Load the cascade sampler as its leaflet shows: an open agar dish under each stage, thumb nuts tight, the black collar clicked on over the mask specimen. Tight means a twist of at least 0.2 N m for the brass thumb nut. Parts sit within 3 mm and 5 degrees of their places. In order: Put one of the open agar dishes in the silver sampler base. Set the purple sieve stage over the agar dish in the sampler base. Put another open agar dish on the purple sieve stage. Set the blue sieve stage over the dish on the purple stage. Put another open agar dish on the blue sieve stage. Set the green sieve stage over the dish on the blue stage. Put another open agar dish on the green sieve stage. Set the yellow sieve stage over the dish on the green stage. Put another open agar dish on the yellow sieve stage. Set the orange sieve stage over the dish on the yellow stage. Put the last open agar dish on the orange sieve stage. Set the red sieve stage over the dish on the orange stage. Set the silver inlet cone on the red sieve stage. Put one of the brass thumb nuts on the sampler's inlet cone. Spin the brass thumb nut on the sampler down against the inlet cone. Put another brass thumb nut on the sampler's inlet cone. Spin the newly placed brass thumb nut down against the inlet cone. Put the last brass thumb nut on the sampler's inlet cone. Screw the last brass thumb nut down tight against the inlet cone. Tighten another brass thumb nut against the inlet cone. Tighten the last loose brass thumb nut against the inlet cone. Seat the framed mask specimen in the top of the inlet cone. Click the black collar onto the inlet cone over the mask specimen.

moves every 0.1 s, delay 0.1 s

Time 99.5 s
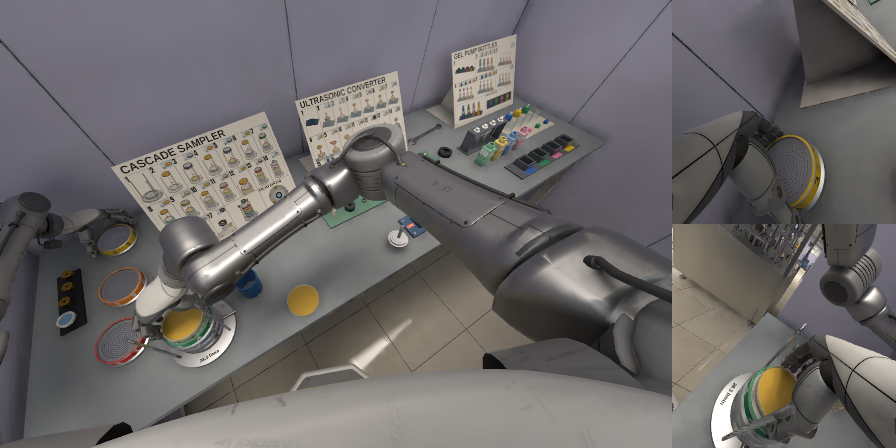C554 R418641285498600499412498453079t511505634i525599635m507600636r489595632e520572331 L330665353500600500467500405104t508515630i525382632m507382633r488382628e365600257

Rt500499500i500501500m500501500r500501500 Lt501490503i500510503m500509502r500509503
Lt502489502i500511502m500510501r500510502
Ri500501500m500501500r500502500 Lt500498501i500499500m500499500r500505500
Rt500499500i500501500m500501500 Lt499488503i499503502m500501501
Rt500497500i500504500m500504500r500504500 Lt500475504i499511503m500504501
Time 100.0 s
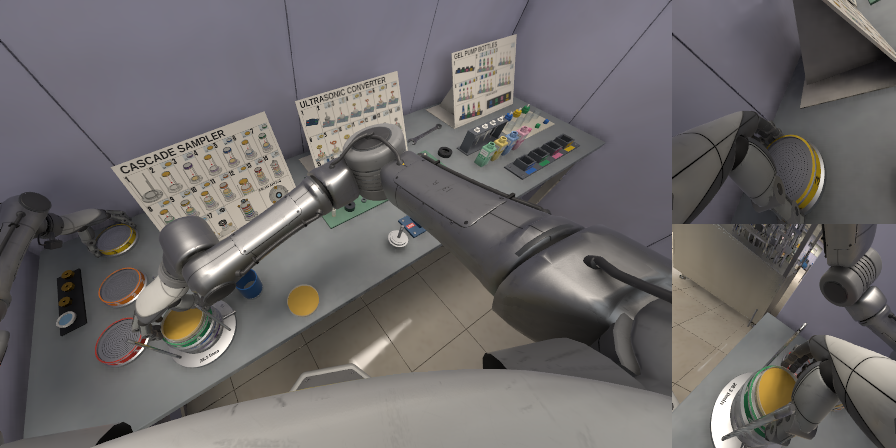C554 R418641285498600499412498453083t511502634i525600635m507602636r489596632e520572331 L330665353500600500467500405101t509508633i525390635m507391635r488393631e365600257

Rt499492500i500506500m500506500r500509500 Lt500469503i499517503m500508500
Rt499494500 Lt500471502i499518503m500508500
Rt500497500i499501500m500501500 Lt500470502i499520504m500511500r500502500
Rt500501500 Lt499471502m500512501
Rm499498500r500501500 Lt499471502
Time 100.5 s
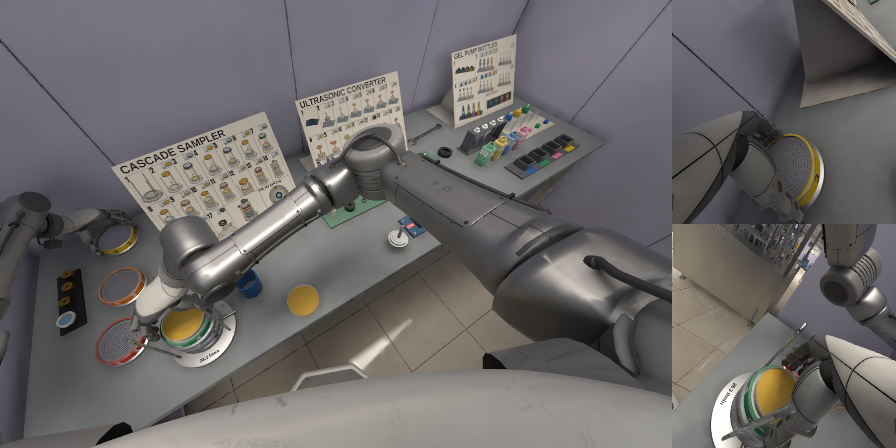C554 R418641285498600499412498453096t510495634i525606635m507608636r489605632e520572331 L330665353499600500467499405098t510504634i525390635m507390635r488392631e365600257

Lt499471502i498520504m500511501
Lt499471503
Lt499471503
R501496499 L501495499t499470503
R501486499 L501485499t499470503
R501473499 L501471499t499470502
R502458499 L501456498501502500500t499470502
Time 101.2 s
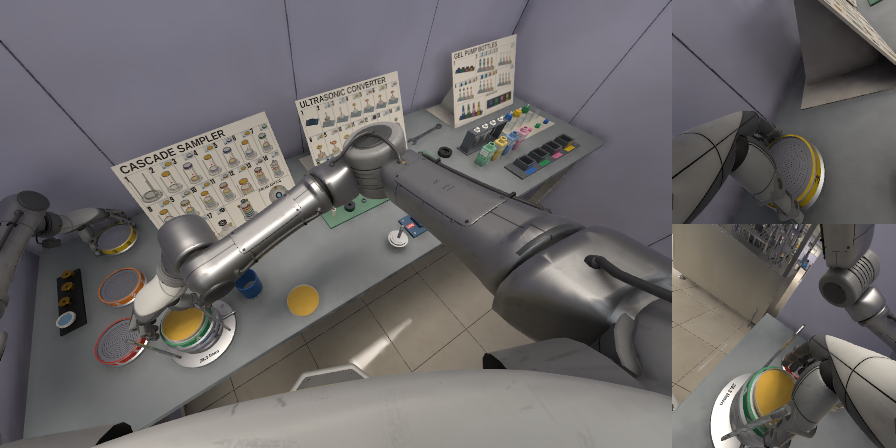C554 R418639285498600499412498453093t510497634i525606635m506606636r489606632e520571331 L330663353500600500467499405100t509506634i525389635m507390636r488394631e365599256

R502448499 L502447498501504500500t499470502
R502444499501499500500e498458506 L502442499500505500500t499470502
R502445499500498500500e497456504 L501442499500505499500t499471502
R505445501500495499500e501457503 L501442499500505499500t499471502e496485506
R512449503500492499500 L501442499500506500500t499471502e491474509
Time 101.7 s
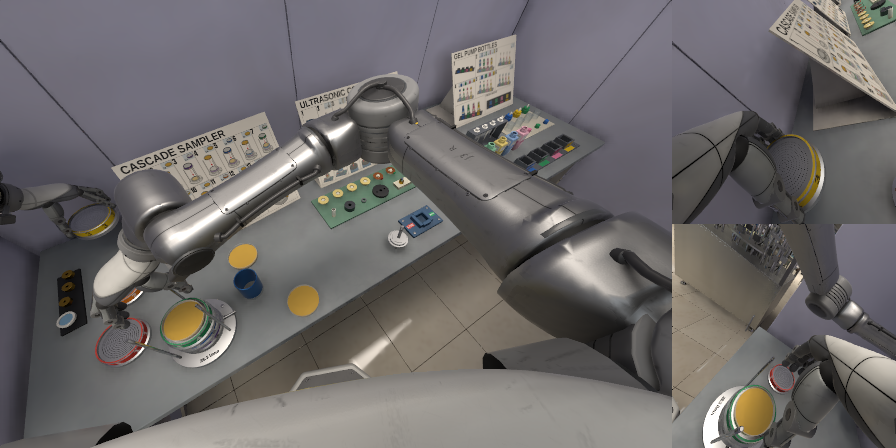C554 R418613285498600500412498452093t510497634i524606635m506606636r489606632e520552335 L330637353499600501461500408099t509505634i525389635m507390636r488394631e358590252

R525457509500490499500 L502442500499506500500t499471502e490466510
R536472514500490500500 L502441499499506500500t499471502e492466512
R544494518500490500500 L507443499500506499500t498471502
R547512519500490499500 L512444499500506499500t498471502
R546523518499491499500 L520448499500506499500t498471502
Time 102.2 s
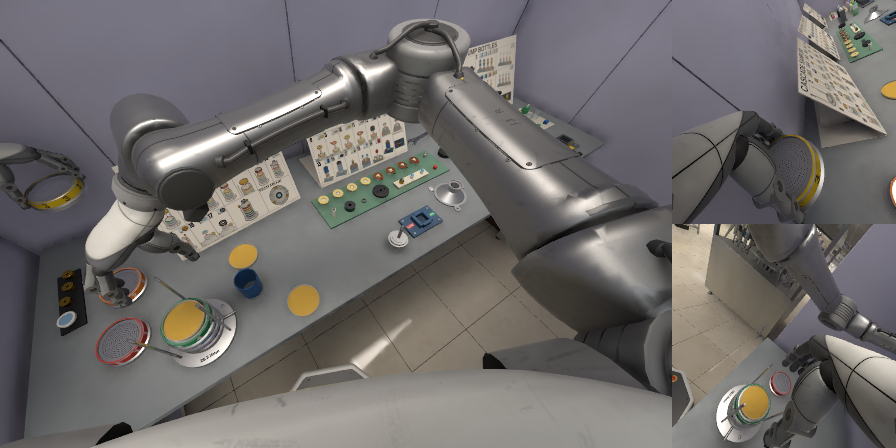C554 R432596291498600500422499438093t510497634i524606635m506606636r489606632e533540339 L331607353499600500452500413099t509505634i525389635m507390636r488394631e354576255

R545529518500491499500 L530454498500506500500t498471502
R545531517500490499500 L542466497500505500500t498471502
R545531517500490499500 L550478496500505499500t498471502
R544531517500490498500 L554491496500506499500t498471502
R544531517500490498500e532517498 L556501497500506499500t498471502
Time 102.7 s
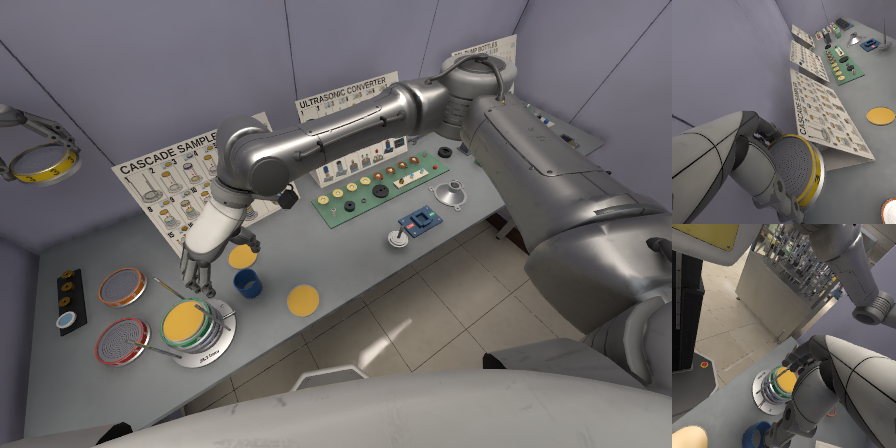C554 R455610300498600500434499425093t510497634i524606635m506606636r489606632e555551342 L348587352499600501443500418099t509505634i525389635m507390636r488394631e352570255

R544531518500491499500e534513497 L556507497500506499500t498471502
R540528516500492499500e530514496 L556510497500506499500t498471502
R532523512501493499500e522513496 L557510497500506499500t498471502
R522515508501495499500e513508497 L556510497500506499500t498471502
R511507503e505502499 L555511497500506499500t498471502
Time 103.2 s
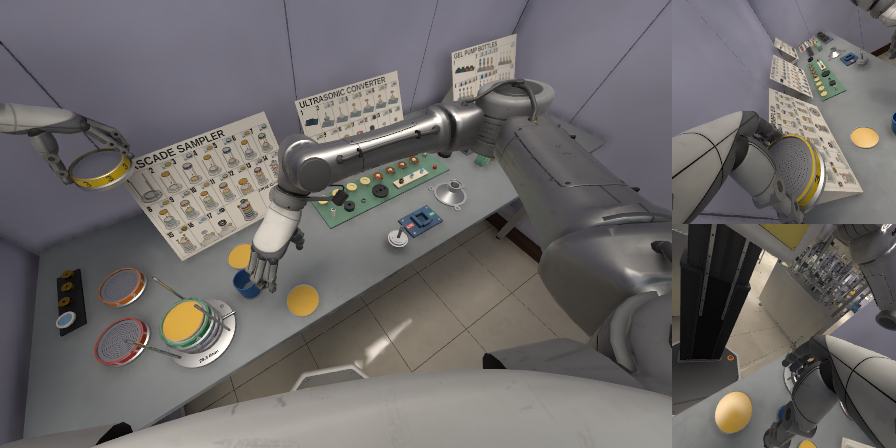C554 R474623308499600499445499416093t510497634i524606635m506606636r489606632e572559340 L374590351499600501435500424099t509505634i525389635m507390636r488394631e353577254

R504502500 L555511497500506499500t498471502
L555510497500506499500t498471502
R501500499500500500500 L555509497500506499500t497471502
L556509497500506499500t497471502
L552509497500506499500t497471502
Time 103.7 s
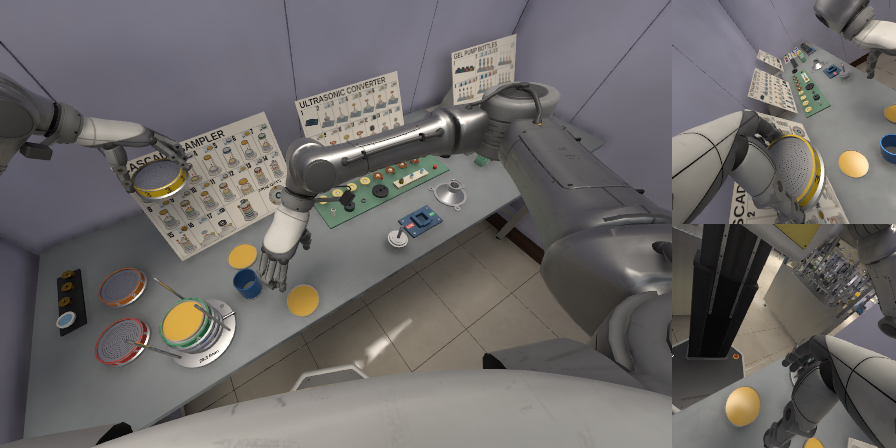C554 R478626310500600500448500414093t510497634i524606635m506606636r489606632e574559340 L406597349499600500427500432099t509505634i525389635m507390636r488394631e358585261

L540507497500505500500t497471502m501510500
L527504497t497471502
L513501498501501499500t497471502
Lt497471502
L501498499t497472502
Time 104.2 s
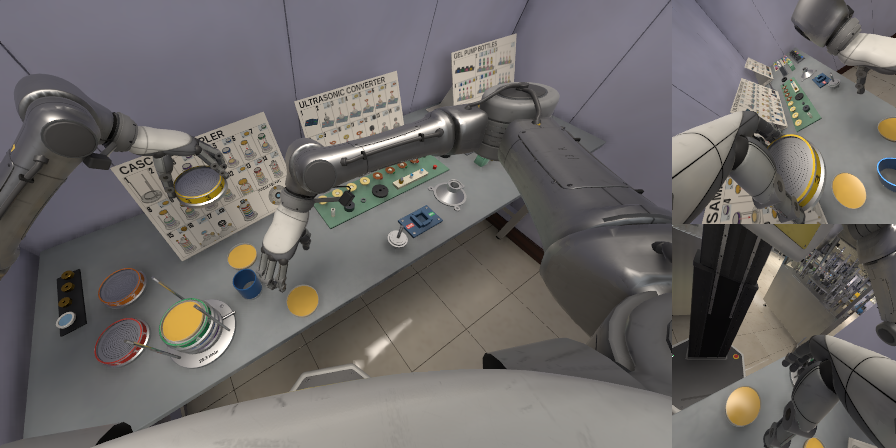C554 R478626310500600500448500414093t510497634i524606635m506606636r489606632e573559340 L423601348499600500422499437099t509505634i526389635m507390636r488394631e363589267

Lt497472502
Lt497472502 B500499502
Lt497472502 B500492511
Lt497472502 B500482527
Lt497472502 B500471543
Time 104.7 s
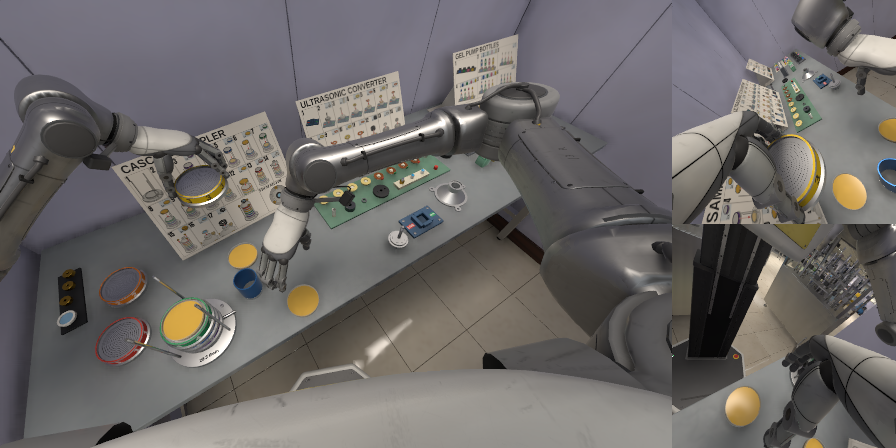C554 R478626310500600500448500414093t510497634i524606635m506606636r489606632e573559340 L424601348500600501422501437099t509505634i526389635m507391636r488394631e364589266

Lt497472502 B500463555
Lt497472502m500510501 B500456564
Lt497472502 B501454568
R500499499 Lt497472503 B501454569
Lt497472502 B501458563
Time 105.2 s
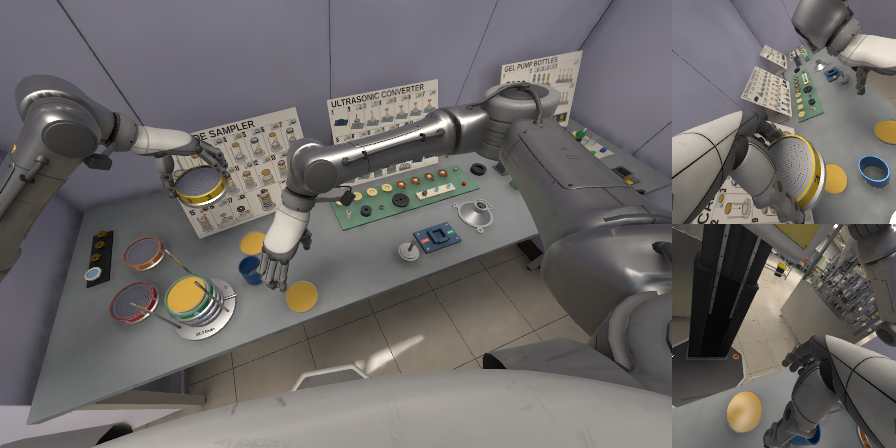C554 R478626310500600500448500415093t510497634i524606635m506606636r489606632e573559342 L424601349500600501422501437099t509505634i526389635m507391636r488394631e364589264

Lt497471502 B500464553
Lt497471502 B500473540
Lt497471502 B500484525
Lt497471502
Lt497471502
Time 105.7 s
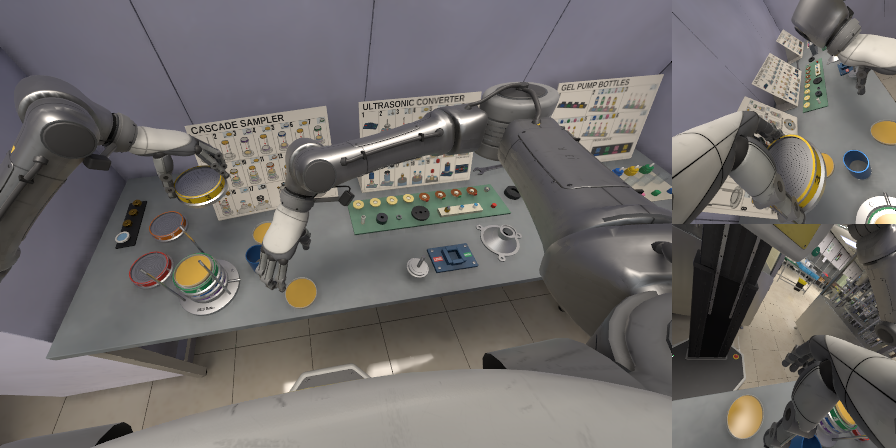C554 R477626310500600500448500414093t510497634i524606635m506606636r489606632e572559340 L423601349500600501422500437099t509505634i526390636m507391636r488394631e362589267

Lt497471502
Lt497471502
Lt497471502
Lt497471502
Lt497471502
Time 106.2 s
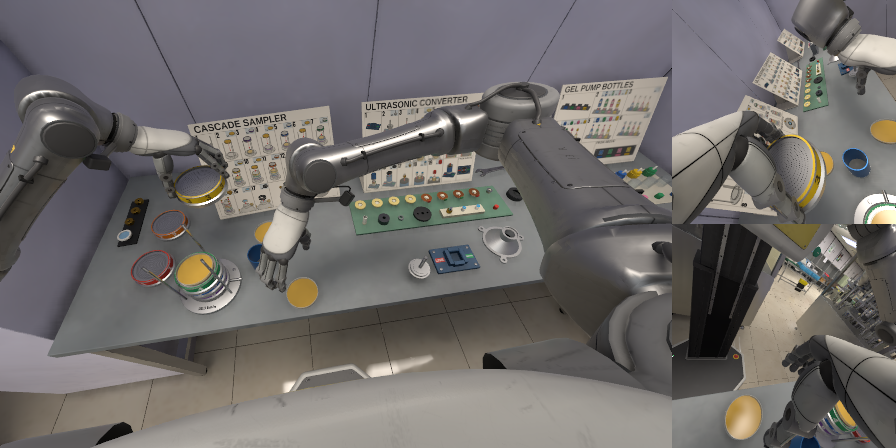C554 R478626310500600500448500414093t510497634i524606635m506606636r489606632e574559340 L424601348500600501422501437099t509505634i526390636m507391636r488394631e363589267

Lt497471502
Lt497471502
Lt497472502
Lt497472502
L499498491500503500500t497472502
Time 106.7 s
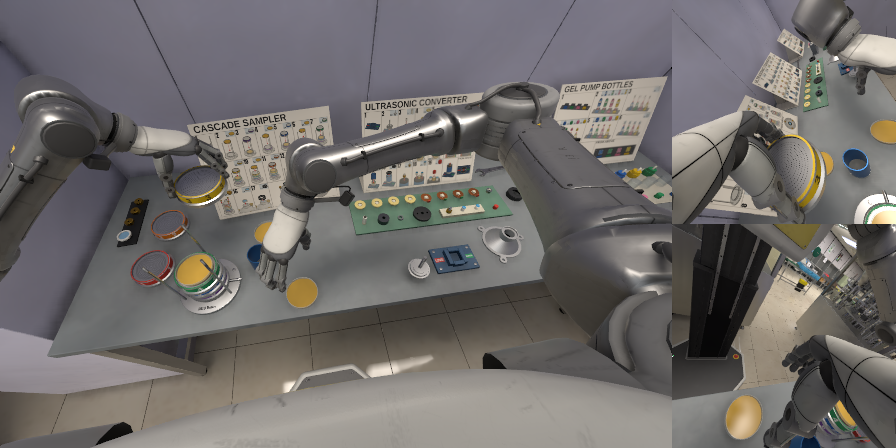C554 R478626310500600500448500414093t510497634i524606635m506606636r489606632e573559340 L424601348500600501422501437099t509505634i526390636m507391636r488394631e363589267

L496499481500507500500t497471502
L491499469500511500500t497471502
L487499460500514500500t497472502
L486499455500516500500t497472502
L486500454499517500500t497472502
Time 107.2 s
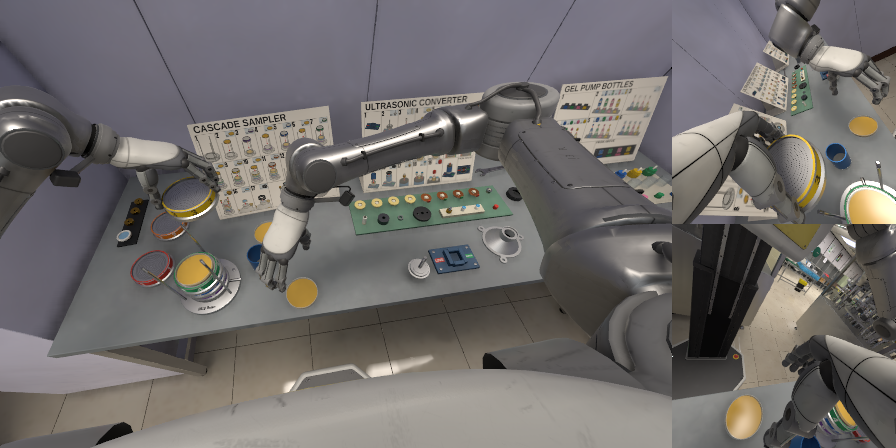C554 R478626310500600500448500414093t510497634i524606635m506606636r489606632e573559339 L420601339500600501415501447099t509505634i526390636m507391636r488394631e358588257

L487507457498518501500t497472502e491498470
L489516461498518501500t497472502i497520503
L493528473499513500500t497472502
L497538487499508500500t497471502
L500536495499504500500t497471502i498518503
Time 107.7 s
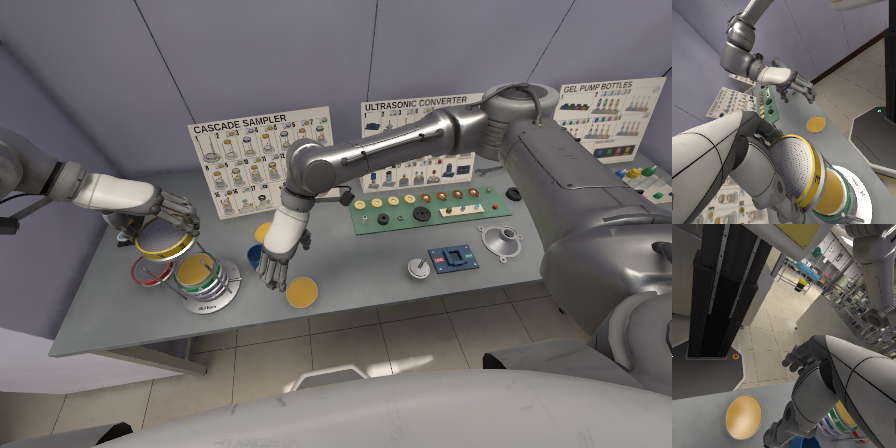C554 R478626310500600500448500414093t510497634i524606635m506606636r489606632e573559340 L413608317500600501403500477098t509506634i525391636m507391636r488394631e354588240

L501526498t497471502
L501513499t497471502
L501504499t497471502
Lt497471502
Lt497471502
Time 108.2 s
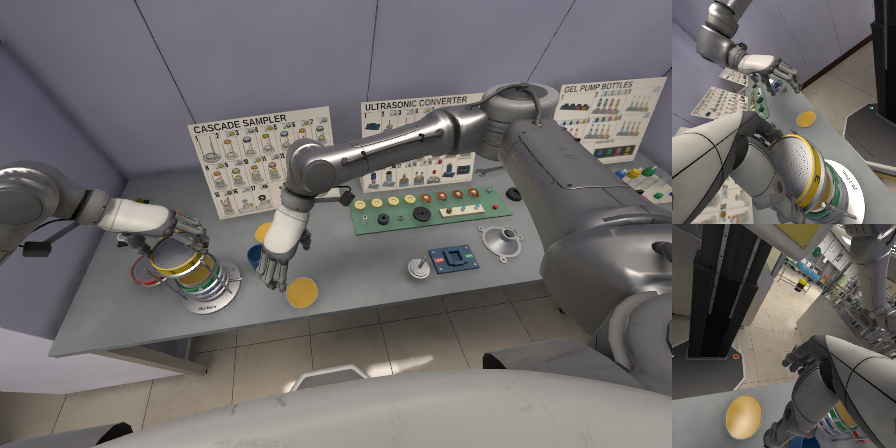C554 R478626310500600500448500414093t510497634i524606635m506606636r489606632e573559340 L412621316500600500402500480098t509506634i525391636m507391636r488394631e356594236

Lt497471502
Lt497471502
Lt497471502
L501506498t497471502
L501515498501500501500t497471502
L501525499t497471502
L501532500502500500500t496471502
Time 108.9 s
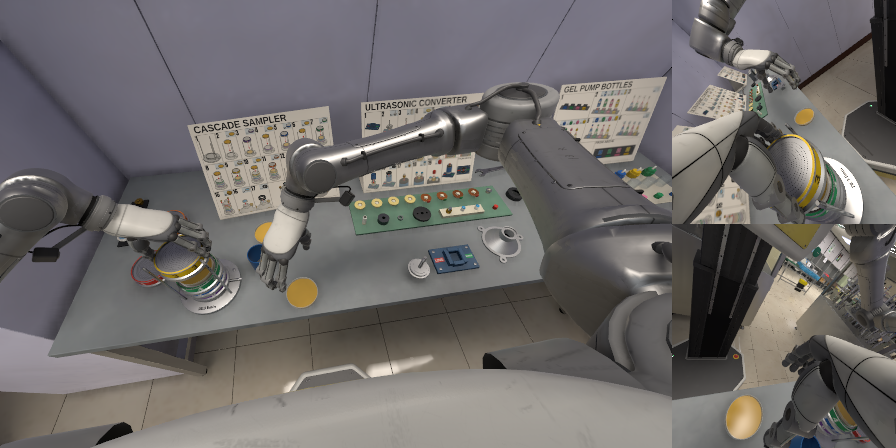C554 R478626310500600500448500414093t510497634i524606635m506606636r489606632e573559340 L412624316500600501402500480098t509506634i525391636m507391636r488394631e356595235

L501530499502500500500t496471502
L501521498502500501500t496471502
L501513498t496471502e506510498
L501509499t496471502
L501505499t496471502
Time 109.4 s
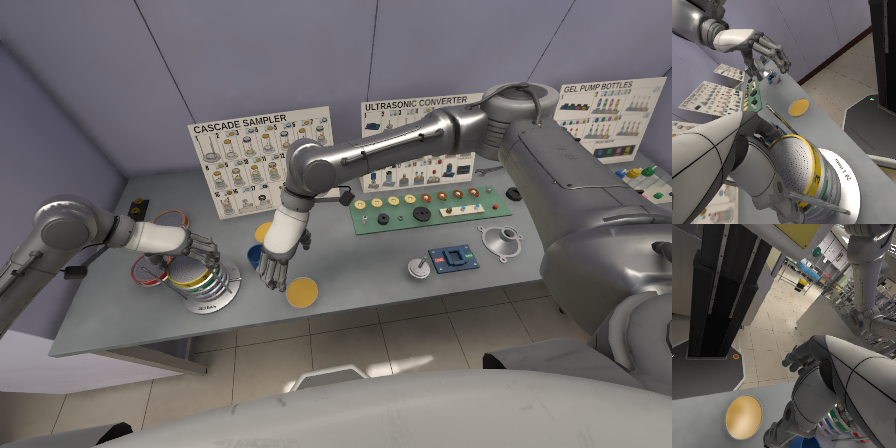C554 R478626310500600500448500414093t510497634i524606635m506606636r489606632e573559340 L412639316499600503402500480098t509506634i525391636m507391636r488394631e360602232

Lt496471502
Lt496471502
Lt496471502
L501499499t496476502i499515503m500508500
L501499500t498490502i500506502m500504501
Lt500501500i500501500m500499500
L501499500i499501500r500499500
Lt500499500i499501500m500499500r500498500
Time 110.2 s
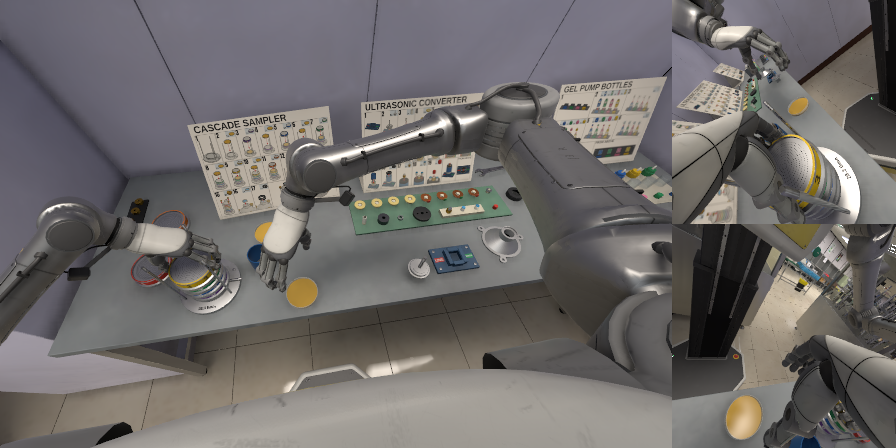C554 R478626310500600500448500414093t510497634i524606635m506606636r489606632e573559340 L412640316499600503402500480101t509507634i526389635m507391636r488394631e360603231

Lt500498501m500498500
Lt500499500i500498499m500497499r500497500
Li500497499r500497500
Lm500499499
R501500499t500499500i500501500m500501500r500501500 Lm500501500
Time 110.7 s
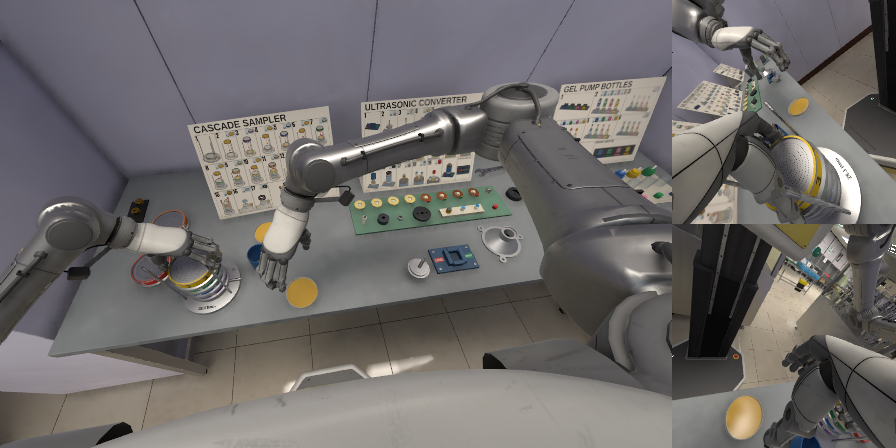C554 R478626310500600500448500414093t510497634i524606635m506606636r489606632e573559340 L412639316500600503402500480104t509511632i525389635m507388635r488390631e360603232

R501506499500504500500t499495500i500505500m500504500r500505500 L501491499t500502498i499494496m500497499r500495499
R501515499500510500500t499492499i500508499m500508499r500508499 L501480499t499508494i499487491m500492496r500489495
R502523499500514501500t499491497i500509497m500510497r500510497 L501466499t499512493i500486491m500489494r500488494
R502528498500517501500t499491495i500509495m500511495r500510495 L502454499t498513495i500490493m499488492r501490494
R502530498500518501500t499492495i501510495r500508496 L502448500i500495497m499491494r500491494
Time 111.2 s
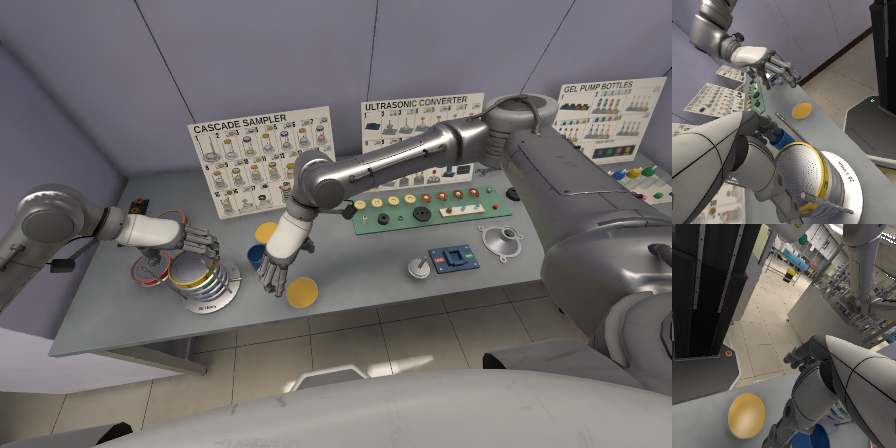C554 R478634310500600500436500423104t509488632i524614634m506615634r489616630e576563339 L412629316499600503402500480104t508520627i525374626m507379630r488378626e358599233

R501530498500518501500 L500448500r500494496
R501531499500519501500t500498499 L493456508499497499500
R501531499500518501500i500505497 L483469518499494499500m500499499
R501528499500514501500i500504497 L475489528499492500500e501496518
R501524499501508501500i500504497 L470508533499492500500
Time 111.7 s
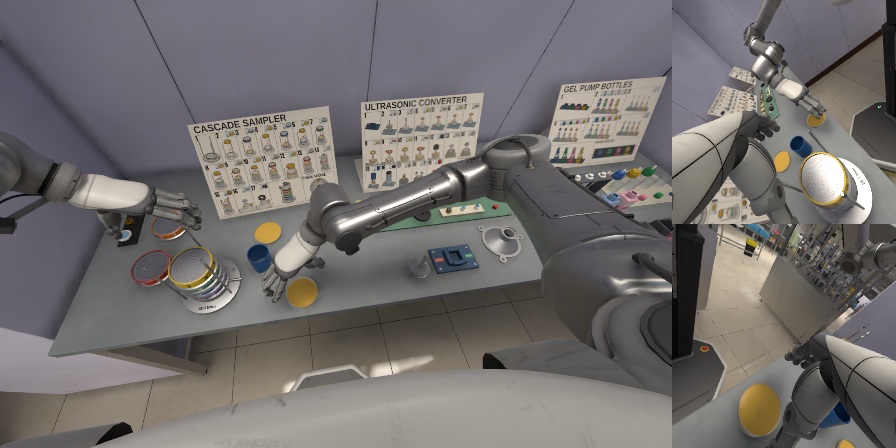C554 R477649310499600499416499446104t508482628i525619632m506621631r489622627e582578333 L408608320500600503403500476104t507527625i525372625m506371625r488371621e353587240

R501516499i500504497 L469519535500493500500
Ri500504497 L469521534500492500500
Ri500504497 L468521534500492501500
Ri501504497 L469520534500492501500
Ri501504497 L469520535501492501500
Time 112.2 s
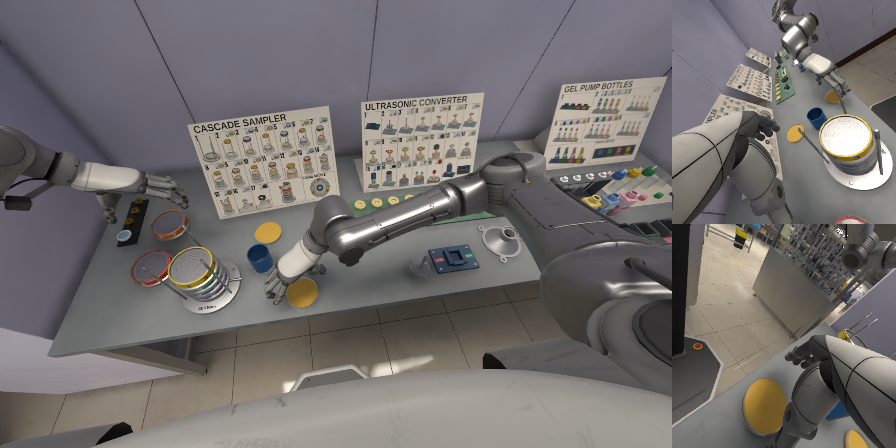C554 R478656310499600500412499452104t508482628i524619632m506621631r489622627e584585330 L392616339500600501407501463104t507527625i525372625m506371625r488371621e356589249

Ri500504497 L469521535501492501500
Ri500504497 L469522534500492502500
Ri500504497 L470524533500492502500
Ri501504497 L472529530501492501500
Ri500505497 L477536526501493501500
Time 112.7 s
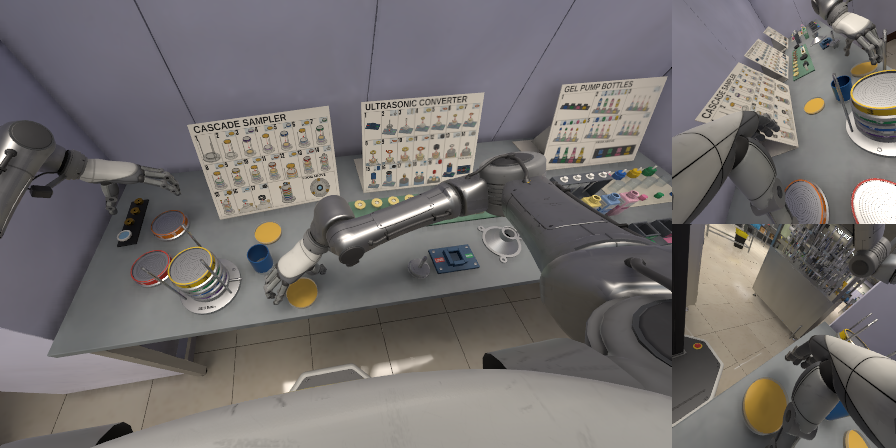C554 R478656310499600500412499452104t508482628i525619632m506621631r489622627e584585330 L373630359501600499414500448104t507527625i525372625m506371625r488371621e362590262

Ri500505497 L483542519501493502500
Ri500504497 L489545513501492502500
Ri501504497 L494540506501494501500
Ri501504497 L499529501
L501516499500499502500
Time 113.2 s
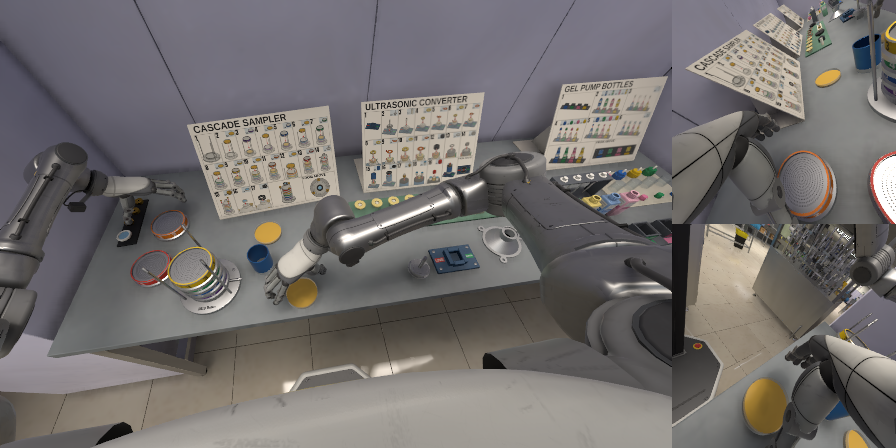C554 R478655309499600500412499452104t508482628i525619632m506621631r489622627e584585330 L366651367501600499421501439104t507527625i525372625m506371625r488371621e369595271

Ri500504497
Ri500504497
Ri500504497 L502499499501500500500
Ri500504497
R501500499t500501501i500497501m500499501r500498501 L501500499t500499500i500501501m500501501r500501501
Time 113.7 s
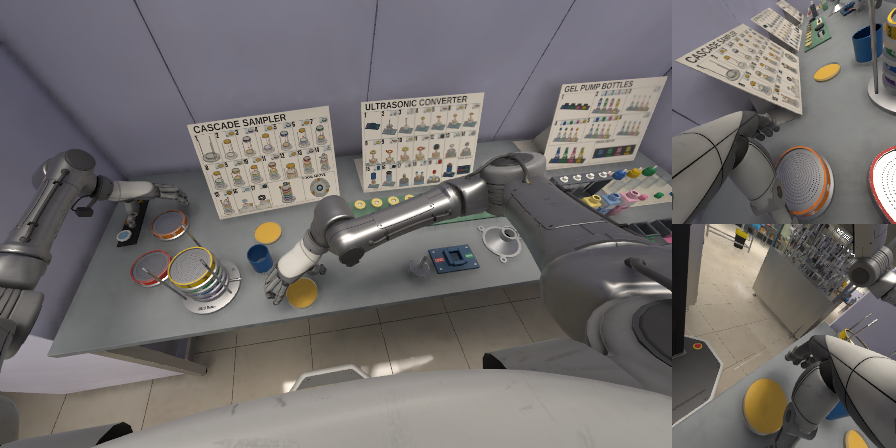C554 R478655309499600500412499452104t508482628i525619632m506621631r489622627e584585330 L366654367500600500421500438104t507527625i525372625m506371625r488371621e370597271

R501506499500501500500t500505503i500489504m500495503r500494503 L501505499t501495501i500505503m500505503r500505503
R501514499t501508505i500487503m500492505r500491505 L502513499t501492503i500508506m500508506r500508506
R501519499t501510504i500489500m500490503r500490503 L502518499501500500500t501490505i500510507m500510507r500510507
R501521499t502511503i501494499m500489502r500489502 L501520499t501489506i500511507m500511507r500511507
R502517499500500500500t502511501i501497498m500489500r500489500 L501516498t501493504i500511506m500511505r500511504
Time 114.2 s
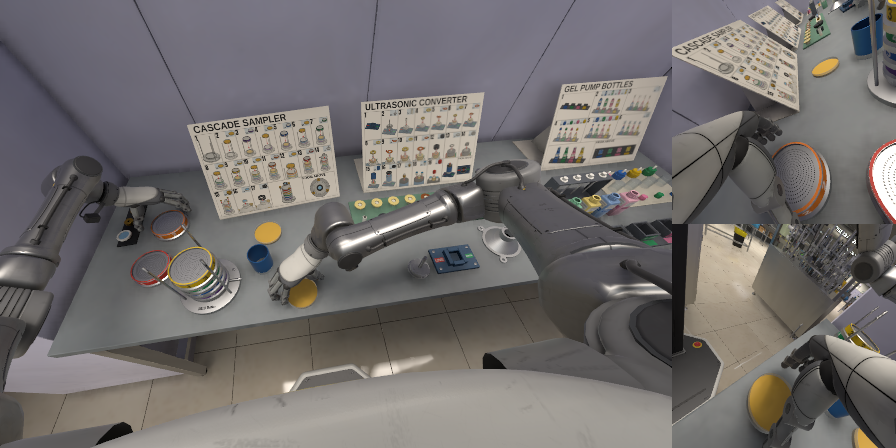C554 R478662309499600499412499453100t509490633i524601637m506611635r489611631e584588328 L366660367500600500421501438104t508517630i525380631m506380632r489380628e372598272

R501511499t501505500m500489500r500489500 L502511499t500499500i500512503m500511502r500511502
R501506499t499489495i500496500m500495500r500495500 L501505499t500500499i500511501m500511500r500510501
Rt498489497m500495500r500495500 Lt500498501i500505500m500504500r500506500
Rt499496500m500496500 Lt501494502i500498500m500504500r500504500
Rt501506502r500497500 Lt500498500i500502500m500502500
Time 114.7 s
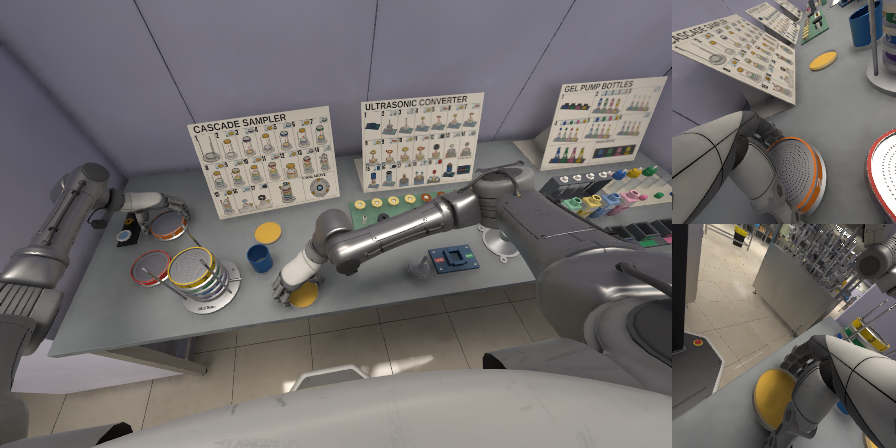C554 R478667309499600499412499453094t509488631i525597636m506599635r489599631e583591327 L366665367500600501421501438102t508513632i524395635m506394635r489395631e374600273

Rt501510502 Lt500487502i500510501m500506500r500505500
Rt501508501 Lt500476503i500517501m500510500
Rt501507500 Lt500469503i499518501m500511500
Rt500501500i500501500 Lt500472503i499517501r500505500
Rt500509501i500495500m500496500r500496500 Lt500469505i499521500m500515500
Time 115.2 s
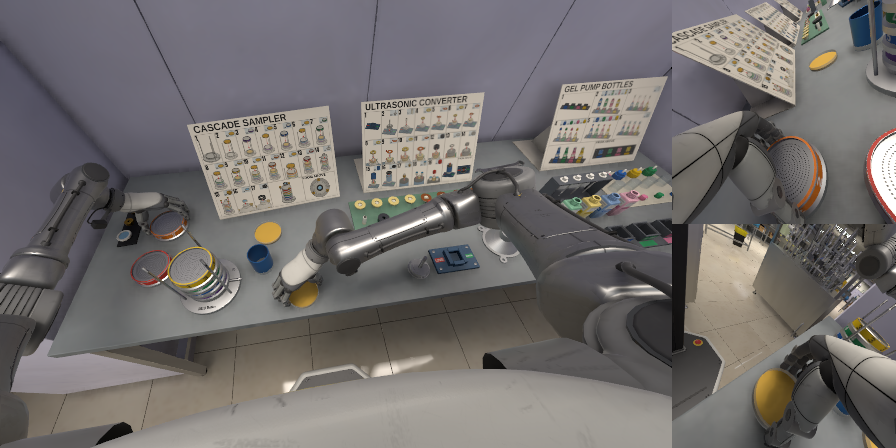C554 R478667309499600499412499453083t510498634i525596636m506597635r489597631e583591327 L366665367500600501421501438097t509509632i525397635m506395635r489399631e374600273

Rt500521502i499488500m500492500r500495500 Lt500472504i499520500
Rt501531500i499483499m500490499 Lt500471504
Rt500528500i499485500 Lt500465504i498519500
Rt500526500m500489499r500498500 Lt500464504i498520500r501504500
Rt500525500 Lt500464504
Rt500524500 Lt500464504
Rt500524500i498487499m500490499 Lt500464504
Rt500524500 Lt500464504
R501498499t500523500r500497500 Lt500464504
